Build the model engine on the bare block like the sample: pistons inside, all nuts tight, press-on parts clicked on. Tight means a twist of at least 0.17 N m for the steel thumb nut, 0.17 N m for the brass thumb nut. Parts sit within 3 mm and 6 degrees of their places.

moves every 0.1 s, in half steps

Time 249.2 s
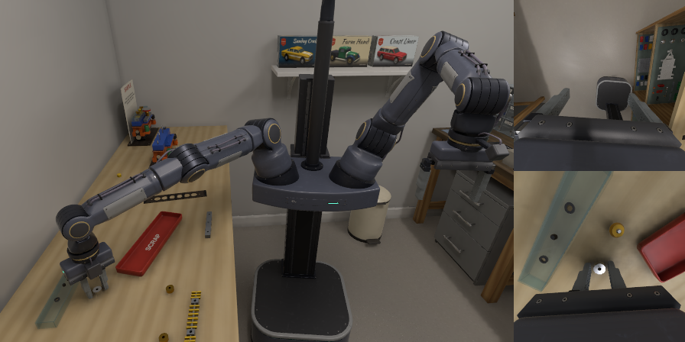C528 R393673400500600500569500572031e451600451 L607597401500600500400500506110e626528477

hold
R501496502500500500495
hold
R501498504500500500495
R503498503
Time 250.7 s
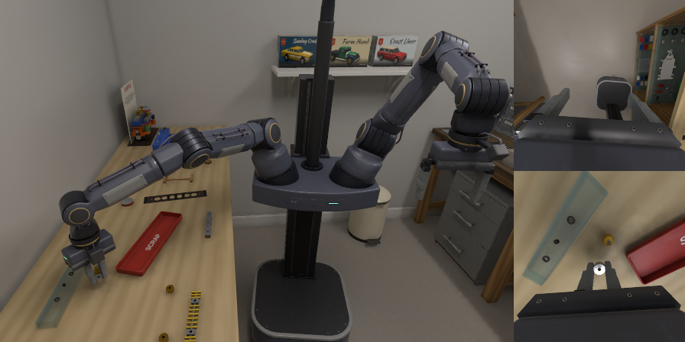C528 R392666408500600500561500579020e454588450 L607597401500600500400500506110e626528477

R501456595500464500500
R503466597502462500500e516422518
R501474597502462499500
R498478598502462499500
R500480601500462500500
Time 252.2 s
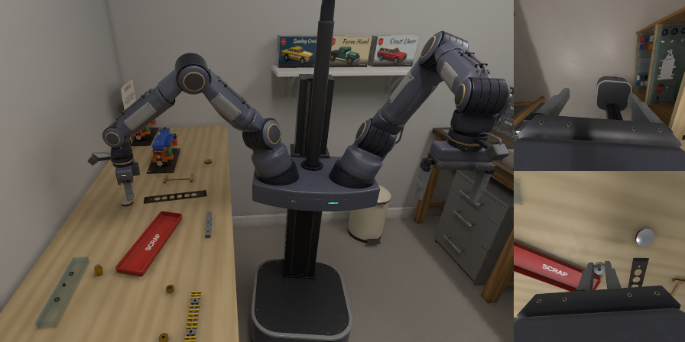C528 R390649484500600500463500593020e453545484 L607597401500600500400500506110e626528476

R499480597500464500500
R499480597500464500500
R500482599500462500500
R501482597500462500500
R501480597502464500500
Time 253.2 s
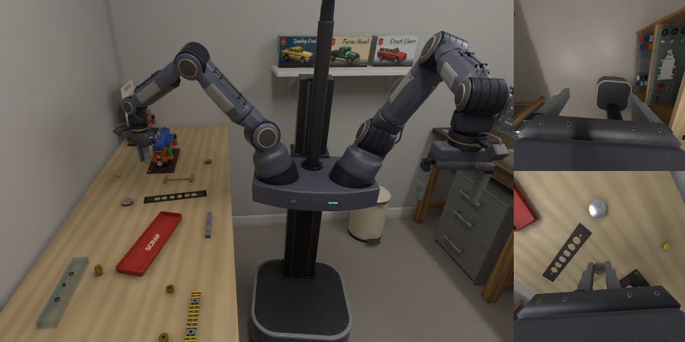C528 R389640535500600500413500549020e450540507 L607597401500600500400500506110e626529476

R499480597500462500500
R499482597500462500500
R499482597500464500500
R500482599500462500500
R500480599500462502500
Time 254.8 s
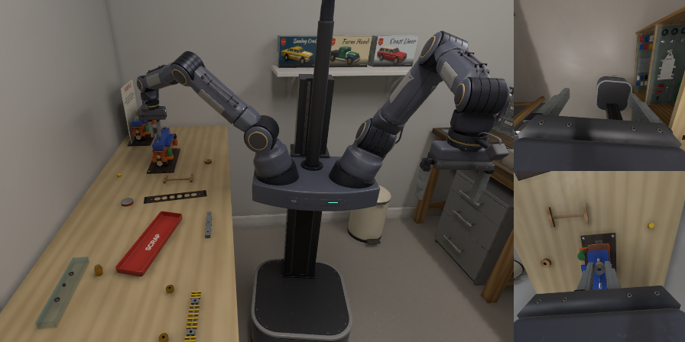C528 R387633580500600500401500490020e441549529 L607597401500600500400500506110e626529476

R506528501500498500500e490512498
R503520503e494508500
R503510503e496504501
hold
hold
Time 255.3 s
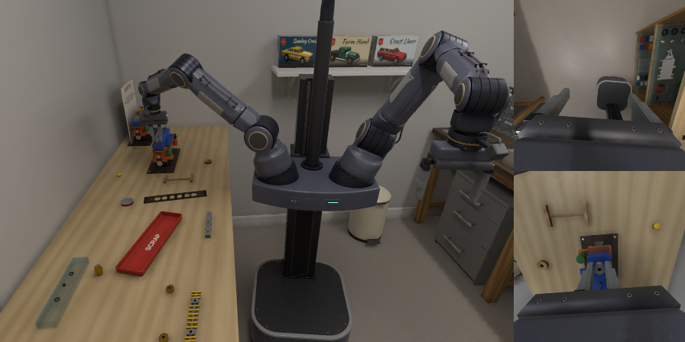C528 R388638580500600500401501489020e439551528 L607597401500600500400500506110e626528476

R502498500
hold
R502506500
R502512500500506502500
R502512500500540502500
R502504500500582500500
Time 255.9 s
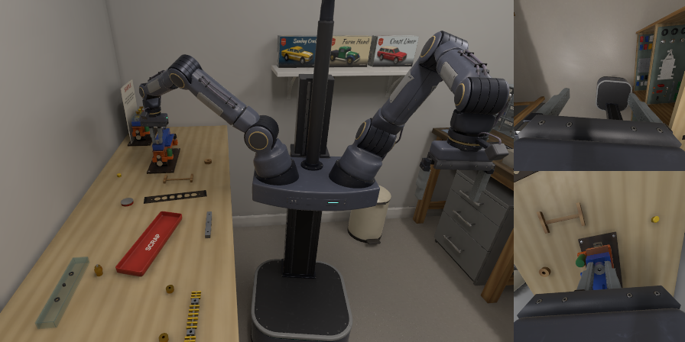C528 R388640580500600500400500508020e439552528 L607597401500600500400500506110e626528476

R502500500500604500500
R504500501500608500500
R504500501498610500500
R504500501498612500500
R504500499500610500500
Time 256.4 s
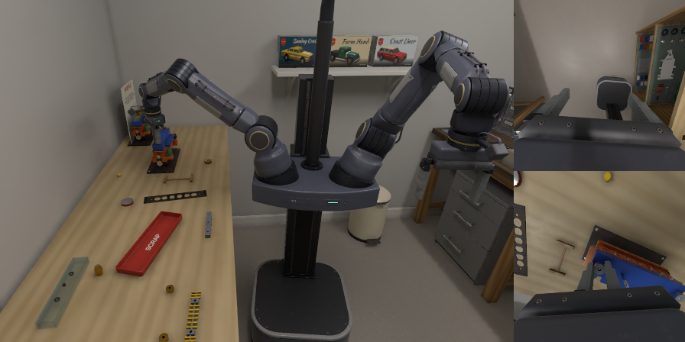C528 R387640580500600500453500588020e436555525 L607597401500600500400500506110e626528476

R504500499500610500500e486518480
R504498499500608500500
R504498499500610500500
R505498497498610500500
R505498497498612500500
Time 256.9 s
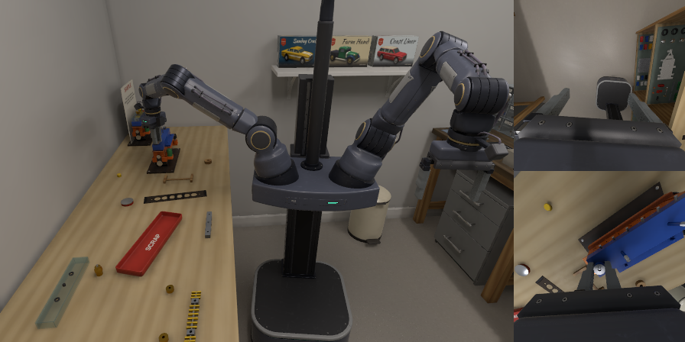C528 R387640581500600501549500587020e433559521 L607597401500600500400500506110e626529476

R505498497498612500500
R505498497498608500500e487520484
R505498497500610500500
R505498495500610500500
R503498495498612500500
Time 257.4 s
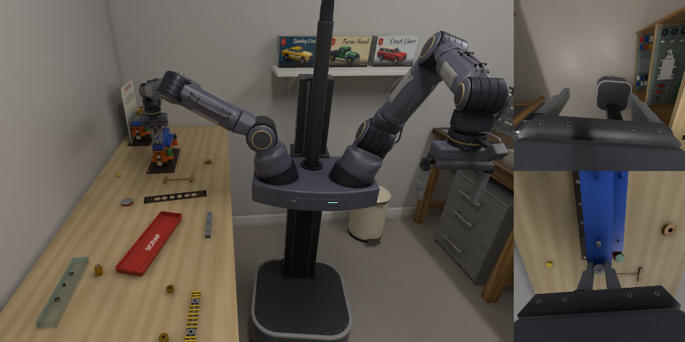C528 R388640581500600501599500516020e431563517 L607597401500600500400500506110e626529476

R503498495498610500500
R503498495498610500500
R501498494498610501500e488522489
R501498496500612502500
R501498496500610500500
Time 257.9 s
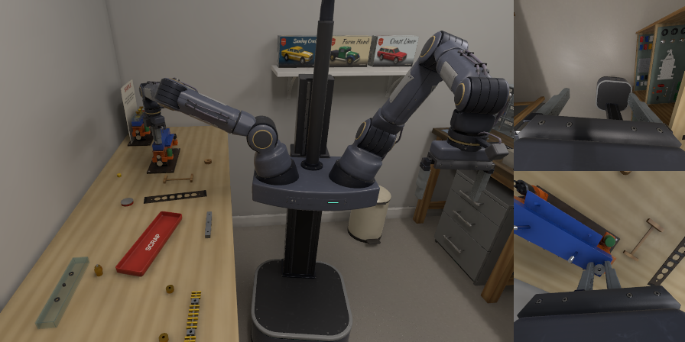C528 R388640581501600501560500420020e428568515 L607597401500600500400500506110e626528476

R501498496500610502500
R501498496500610502500e492520492
R501498496500608502500
R500498498500610500500
R500498498500612500500
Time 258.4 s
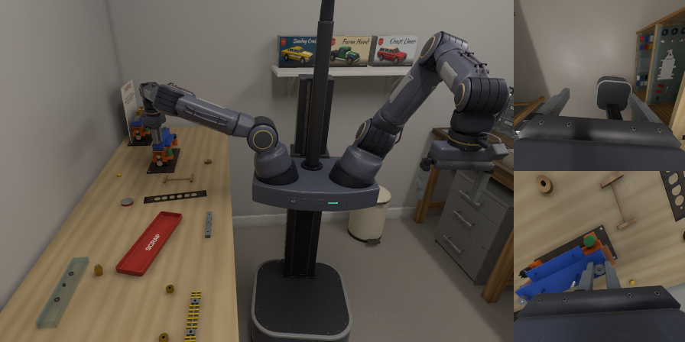C528 R388640580500600500464500407020e426572513 L607597401500600500400500506110e626529476

R500498498500606500500e493518494
R500498498500570500500
hold
R500498500500504500500
hold
hold
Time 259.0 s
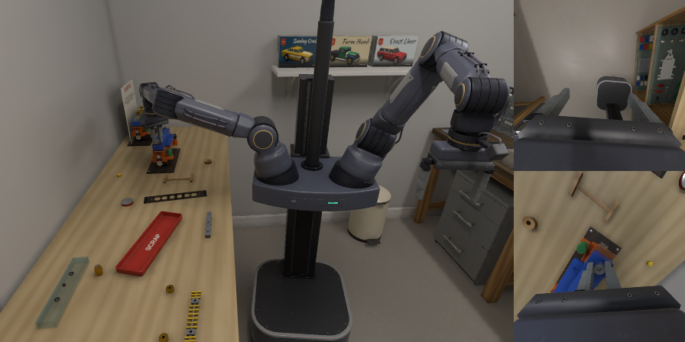C528 R388640580501600500429500429020e425575512 L607597401500600500400500506110e626529476

R500498500500498500510
R500498500500498500508
hold
R502498500
hold
R503498503
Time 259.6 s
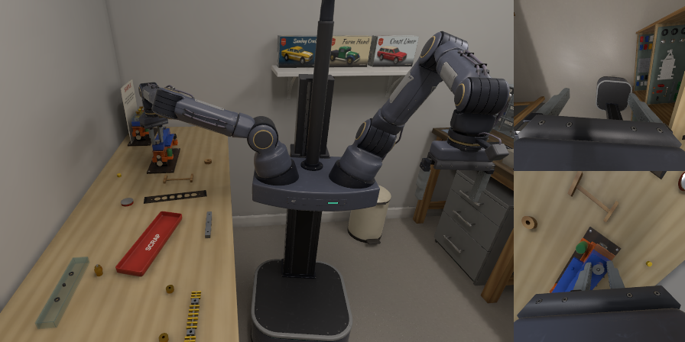C528 R388640580501600500430501429028e425575512 L607597401500600500400500506110e626529476

R503498503500496502500
R503498503500462502500
R501498502500420500500
R501498502500396500500e503490505
R502498500500392500500
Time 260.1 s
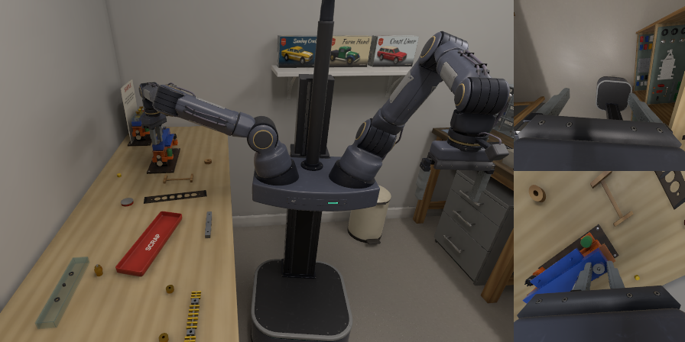C528 R387640580500600500470500405028e426572513 L607597401500600500400500506110e626529476

R504498501500390500500
R502498500500390500500
R501498502500390500500e506486508
R501498502500390500500
R503498503500392500500
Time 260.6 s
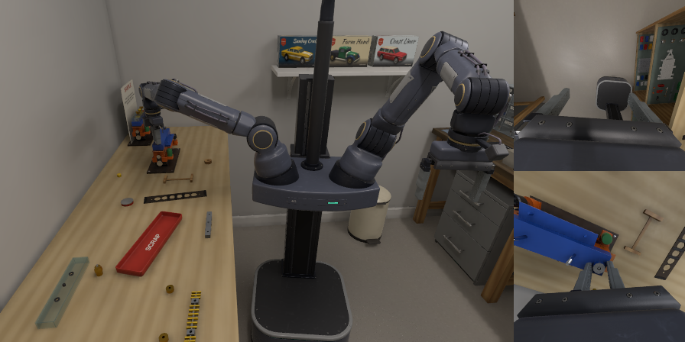C528 R387640580500600500564500423028e428568515 L607597401500600500400500506110e626529476

R504498501498394500500
R502498500498392500500e506486508
R502500500500394500500
R501498502500394500500
R503498503500392500500
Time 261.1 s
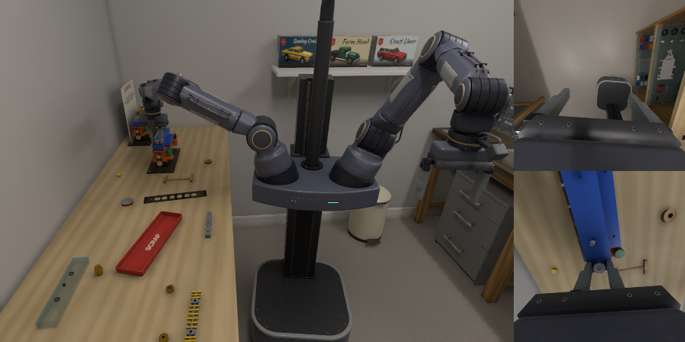C528 R388640580500600500600500509028e430563517 L607597401500600500400500506110e626528476

R502498500500392500500
R502498500500394500500
R502498500500392500500e508490510
R501498502500392500500
R503498503500390500500
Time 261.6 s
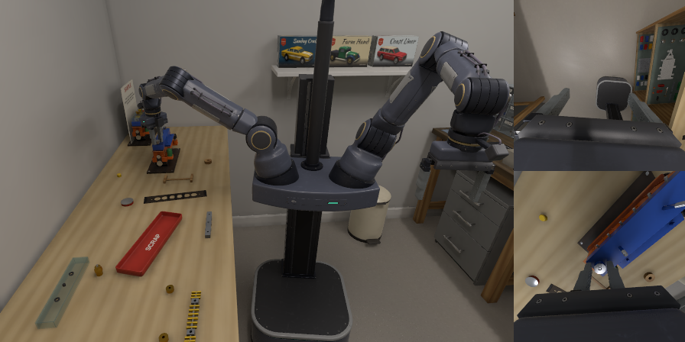C528 R388640580500600501547499588028e433559520 L607597401500600500400500506110e626529476

R502498500500394500500
R502498500498392500500
R502498500500392500500
R504498501500390500500
R502498500500392500500e506490510
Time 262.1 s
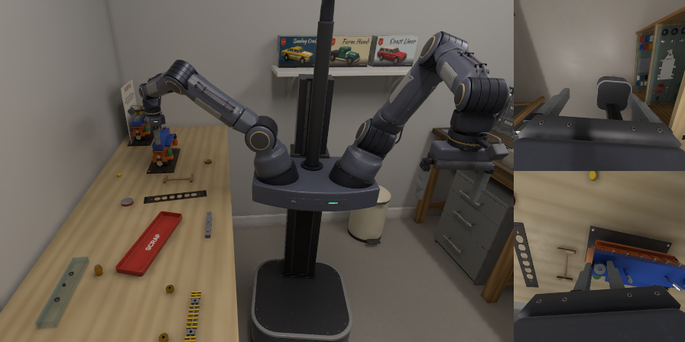C528 R388640580500600500453500588028e436555524 L607597401500600500400500506110e626529476

R501498502500394500500
R502500500500392500500
R504500501500392500500
R502498500500398500500
R502498500500432500500
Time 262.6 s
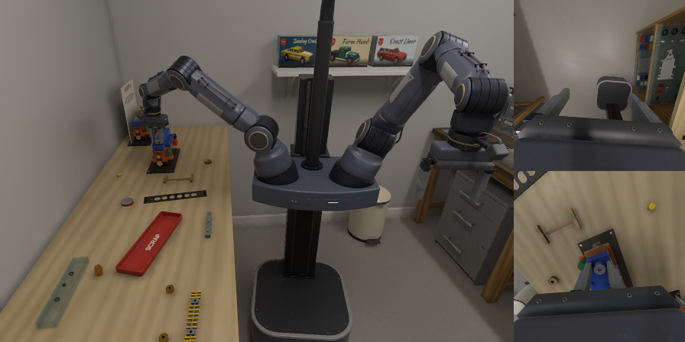C528 R388640580500600500402500521028e438553528 L607597401500600500400500506110e626528476

R502498500500470500500
hold
R501498502500500500495
hold
hold
hold
